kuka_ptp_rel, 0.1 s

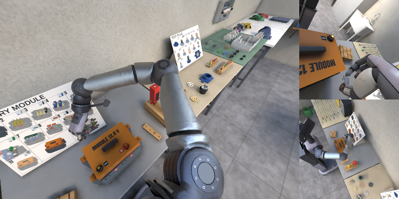R joints 110 44 66 98 -41 -65 -76, 439 -51 179, 0 0 -100, -40 92 0, 0, tips 15 28 90, 16 44 91, 6 37 54, -8 36 48. Torso joints 823. Base. Head -48 49. Camera 103 -61 644, 44 -49 -75, -75 -66 0

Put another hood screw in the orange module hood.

PTP_REL {A1 -1.49, A2 -3.56, A3 2.04, A4 -2.14, A5 -0.30, A6 -4.48, A7 -4.58}
GRIP(0.0)
